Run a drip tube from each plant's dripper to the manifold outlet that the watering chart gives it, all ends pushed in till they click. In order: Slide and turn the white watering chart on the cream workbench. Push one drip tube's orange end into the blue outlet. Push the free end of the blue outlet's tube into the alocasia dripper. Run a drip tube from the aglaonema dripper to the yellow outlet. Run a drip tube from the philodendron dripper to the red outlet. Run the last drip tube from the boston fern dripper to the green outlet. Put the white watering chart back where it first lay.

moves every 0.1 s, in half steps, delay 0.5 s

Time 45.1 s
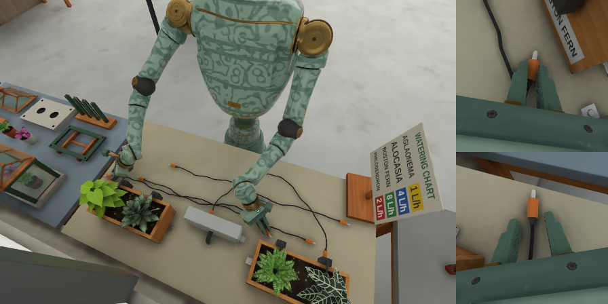C557 R358725365431571487482501598033e407649434 L534724300543571444421500439013e556666383

hold
hold
R500498500
R500498500500500500467
hold
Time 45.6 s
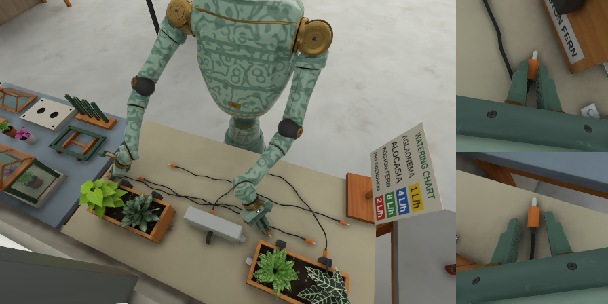C557 R355725365431571487480500598033e408649432 L534724300543571444421500439013e556666383

hold
hold
hold
hold
R510476509500496500500 L499474513500504500500
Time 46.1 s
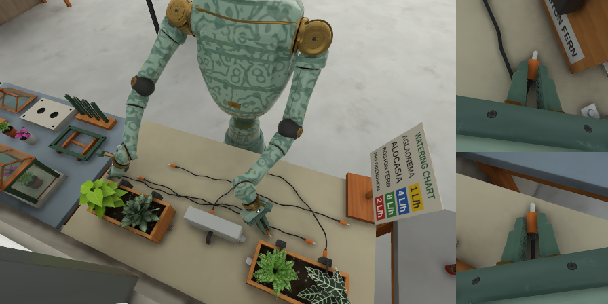C557 R354725365431571486480500598013e407648432 L534724300543571444421500439013e556666383

R523452519500490500500e447486562 L498448527500510500500
R530442533500486500500 L500440543499512498500
R538450541502486499500 L502448553499512498500
R547456542502484499500 L502456559500516500500
R558460537500480500500 L500462560502520499500
R574464524500476500500 L493470552501524497500
R587470509502472499500 L484478541499528498500
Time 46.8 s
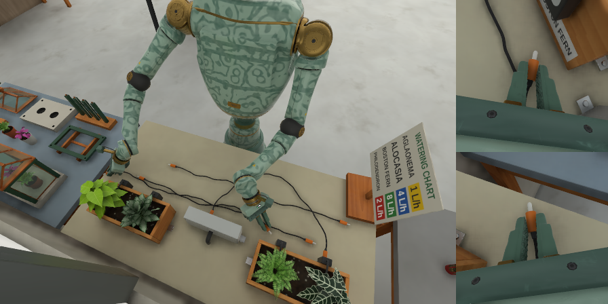C557 R357719367432571482475500597013e402647439 L533717304540571443418499443013e560669386

R596476492502468499500 L478484530500532500500
R600478482500464500500 L473488524503534501500
R603482477500464500500 L469494519502536499500
R601486473500464500500 L465498514500536500500
R600490465500464500500 L464504508501536502500
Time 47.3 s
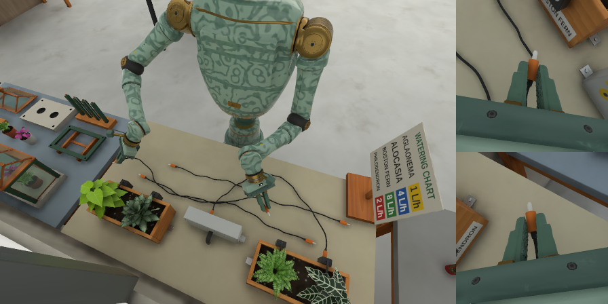C557 R372707375436571470458500591013e393642457 L532707318529572437409500458013e569674399

R600494458500462500500 L462508502503536501500
R597500451500462500500 L457514495501536502500
R593504448500464500500 L457518489501536502500
R588508446500464500500 L455522485501536502500
R577510444499468498500 L458522482501532502500
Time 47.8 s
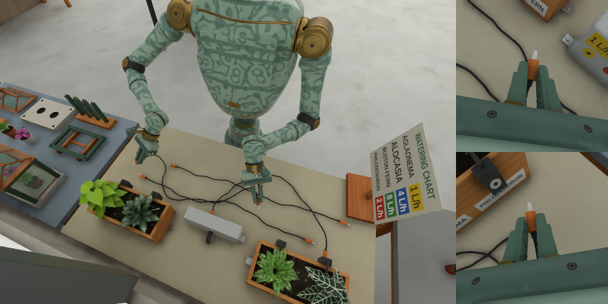C557 R399702369449571451431500572013e393643458 L524705324508572431401501489013e579674400

R555512448499474498500 L465522477500526500500
R531514453499482498500 L471520471500518500500
R507514458500488500500 L479516468501512502500
R494514464500492500500 L483512468501508502500
R494506479 L491506478
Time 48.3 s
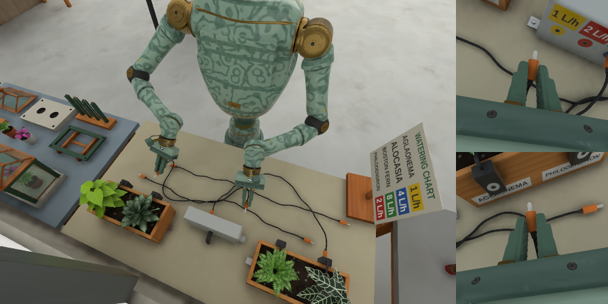C557 R424703356467571438411499546013e399648448 L513710322485573433402500522013e585670391

R495502493
hold
R499498503
hold
hold
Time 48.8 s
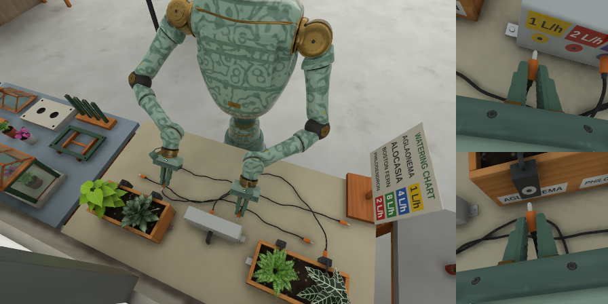C557 R429707343477571434406500533013e403648438 L506716313476574436406500534013e582666383

R497500497 L496502495
R493500492 L492504490500502500500
R494500490e500492489 L494502490
R497500493 L496500491
R499498496 L498498494498500501500
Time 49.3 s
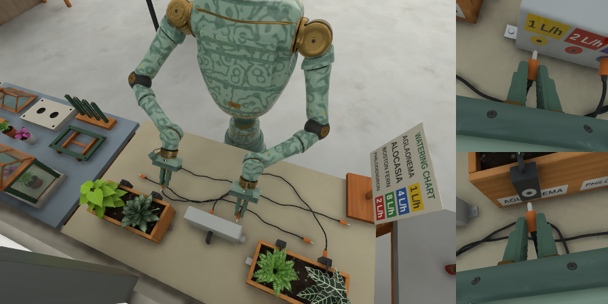C557 R429707343476571434406500533013e403648438 L506716313476573436406500534013e582666383

R500500500
hold
hold
R501498497500502500500 L499500496
R500498494 L498498494499500498500
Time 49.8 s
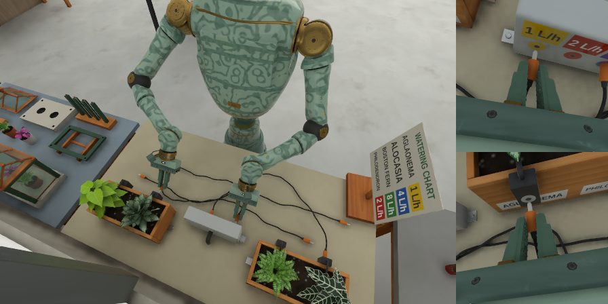C557 R427707342476571434406500533013e403647436 L505716311476573436406500535013e580665381

R497498493 L497498493
R497498493 L497498493
R496498491 L496498491
R496500489 L495498487
R493500483 L493500483
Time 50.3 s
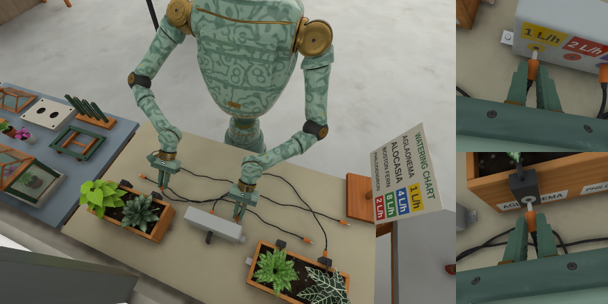C557 R427707341476571434406500534013e403647436 L505716310476573436406500535013e580665381

R491502478 L491502478
R490502476497500499500 L491504478
R490504476 L490506474
R490504476
R493504483
